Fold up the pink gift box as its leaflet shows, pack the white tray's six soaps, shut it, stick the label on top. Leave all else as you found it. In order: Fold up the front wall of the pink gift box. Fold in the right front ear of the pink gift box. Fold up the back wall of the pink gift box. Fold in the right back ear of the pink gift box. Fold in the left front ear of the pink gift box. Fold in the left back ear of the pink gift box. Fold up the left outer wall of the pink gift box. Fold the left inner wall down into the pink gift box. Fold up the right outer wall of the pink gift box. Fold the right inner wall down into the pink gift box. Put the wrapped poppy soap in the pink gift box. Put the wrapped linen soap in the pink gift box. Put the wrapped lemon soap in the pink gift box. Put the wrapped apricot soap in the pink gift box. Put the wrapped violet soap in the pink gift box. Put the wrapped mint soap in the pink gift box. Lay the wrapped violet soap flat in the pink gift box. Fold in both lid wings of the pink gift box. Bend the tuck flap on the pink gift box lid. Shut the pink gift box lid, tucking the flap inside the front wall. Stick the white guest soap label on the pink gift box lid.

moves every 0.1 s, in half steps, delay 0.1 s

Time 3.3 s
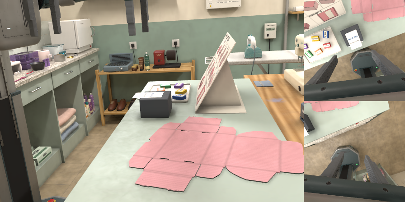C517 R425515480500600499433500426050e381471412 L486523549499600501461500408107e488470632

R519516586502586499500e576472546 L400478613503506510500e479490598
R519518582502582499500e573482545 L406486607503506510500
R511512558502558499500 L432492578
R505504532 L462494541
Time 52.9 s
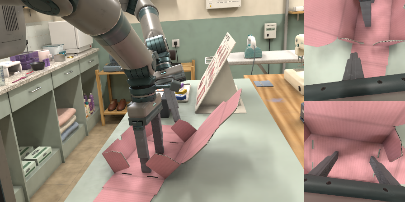C517 R495602440507600498467500406100e463487377 L516589485518584450402520499000e486493592

L495484578532398558500e516466479
L497496576535392551500e522472466
L501512572538390545500e525482460
L504538561539392535500e531504439
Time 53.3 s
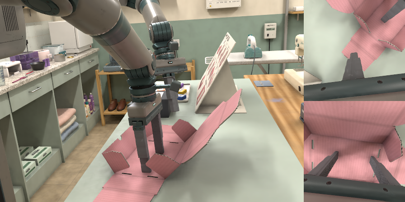C517 R495602440507600498467500406100e463487377 L515586499510596474417493444000e487487592

L504558546537402527500
L505550527528434516500
L503526512516466507500
hold
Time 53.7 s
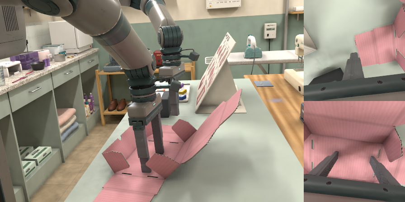C517 R495602440506600498467500406100e463487377 L516595509500600499465499406000e492490581

hold
hold
L502522499501508502500
L502542496502516503500
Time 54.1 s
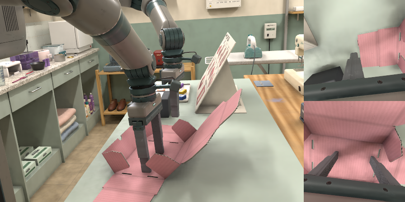C517 R495602440507600498467500406100e463487377 L516595509500600500467500405000e492490581

L501548497
L501538497
L498522492
L496510486
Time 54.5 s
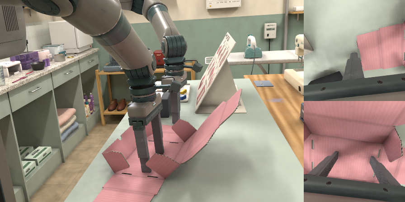C517 R495602440507600498467500406100e463487377 L516602509498600501461500408000e493494578

L494506482
L495506480
L494502482497502499500
L496496486493502497500
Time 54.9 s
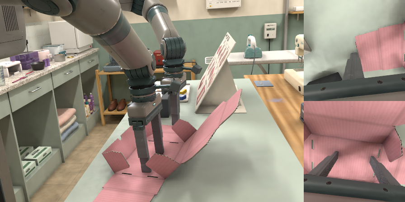C517 R495602440507600498467500406100e463487377 L515602507499600502461501408000e493495577

L498492492487500494500e490492527
L498488492478500490500
L497484490468498486500
L496484489461496486500
